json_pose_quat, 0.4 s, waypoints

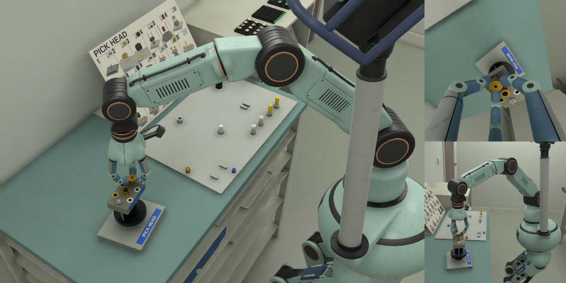R 383 472 159, 0 0 -100, -71 70 0, 19, tips 0 -17 146, 16 8 146, -15 10 146. Base. Camera -285 889 1041, 49 -52 -70, -72 -69 1
{"arm": {"position": [0.383, 0.472, 0.159], "rotation": [0.001, -0.387, 0.922, 0.000], "gripper": 0.019, "thumb": [0.000, -0.017, 0.146], "index": [0.016, 0.008, 0.146], "middle": [-0.015, 0.010, 0.146]}, "base": [0.000, 0.000, 0.000]}

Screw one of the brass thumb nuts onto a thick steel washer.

{"arm": {"position": [0.383, 0.472, 0.160], "rotation": [-0.001, 0.047, 0.999, 0.003], "gripper": 0.004, "thumb": [0.000, -0.009, 0.143], "index": [0.006, 0.003, 0.141], "middle": [-0.006, 0.003, 0.141]}}
